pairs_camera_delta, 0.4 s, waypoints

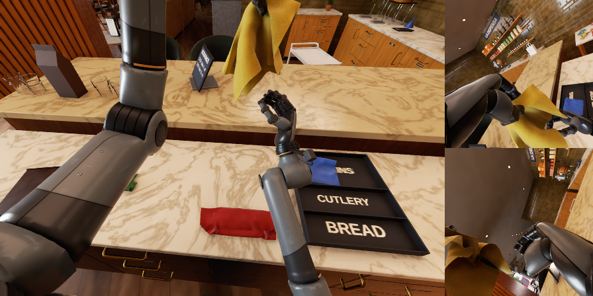R 126 -136 503, -73 -68 -7, 60 -68 42, 24, tips 17 26 124, 25 67 125, 6 67 125, -14 67 121. L 80 -268 336, 24 54 81, -76 62 -18, 0, tips 18 -43 121, 24 -57 124, 6 -58 124, -13 -54 121. Base. Head 6 46. Camera 643, 0 -70 -72

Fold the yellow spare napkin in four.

R: position x=+0 y=+0 z=+0 grip=-1 thumb thumb_x=+0 thumb_y=+0 thumb_z=+0 index index_x=+0 index_y=-1 index_z=+0 ring ring_x=+0 ring_y=+0 ring_z=+0 | L: position x=+0 y=+0 z=+0 thumb thumb_x=+3 thumb_y=-19 thumb_z=-9 index index_x=-1 index_y=+13 index_z=-5 middle middle_x=+0 middle_y=+7 middle_z=-3 ring ring_x=+0 ring_y=+0 ring_z=+0 | base forward=+0 left=+0 turn_left=+0.0
